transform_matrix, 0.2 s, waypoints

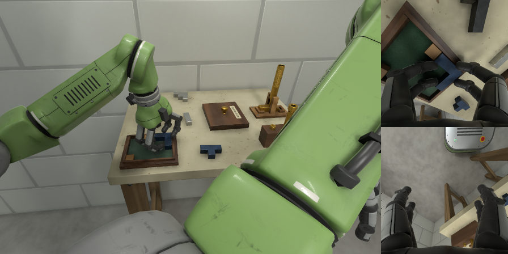R 393 -236 106, 0 0 -100, 0 100 0, 126, tips 18 -74 147, 18 74 147, -18 74 147, -18 -74 147. L 402 133 13, 21 0 -98, 98 3 21, 30, tips 19 27 131, 18 -19 131, -18 -20 131, -18 26 131. Base. Camera 112 -220 383, 62 53 -58, 65 -76 0
right matrix: -1.000 0.000 -0.002 0.393 0.000 1.000 0.000 -0.236 0.002 0.000 -1.000 0.106; gripper: 0.126; thumb: 0.018 -0.074 0.147; index: 0.018 0.074 0.147; middle: -0.018 0.074 0.147; ring: -0.018 -0.074 0.147
left matrix: -0.034 0.978 0.206 0.402 0.999 0.034 0.003 0.133 -0.005 0.206 -0.978 0.013; gripper: 0.030; thumb: 0.019 0.027 0.131; index: 0.018 -0.019 0.131; middle: -0.018 -0.020 0.131; ring: -0.018 0.026 0.131
base: 0.000 0.000 0.000

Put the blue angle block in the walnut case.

right matrix: -1.000 0.000 -0.002 0.394 0.000 1.000 0.001 -0.236 0.002 0.001 -1.000 0.107
left matrix: -0.029 0.978 0.205 0.402 1.000 0.028 0.008 0.133 0.002 0.205 -0.979 0.014; gripper: 0.035; thumb: 0.019 0.030 0.131; index: 0.018 -0.022 0.131; middle: -0.018 -0.022 0.131; ring: -0.018 0.030 0.131
